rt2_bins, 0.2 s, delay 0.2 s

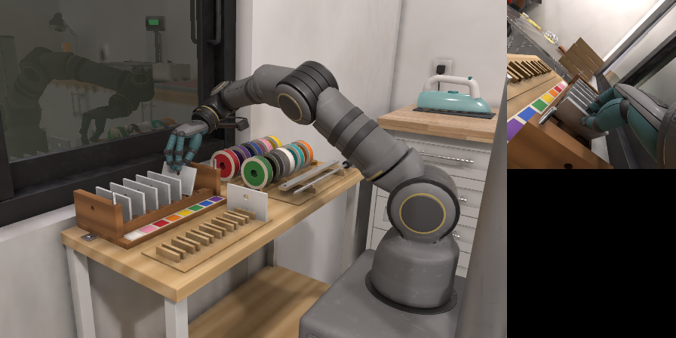R 538 72 61, -4 41 -91, 7 91 41, 1, tips 13 31 104, 17 44 106, 3 45 105. Base. Camera -76 667 322, 55 -78 -30, -81 -58 2

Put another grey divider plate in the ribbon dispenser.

0 128 128 127 128 128 128 255 128 128 128 128 128 128 128 128 128 128 128 128
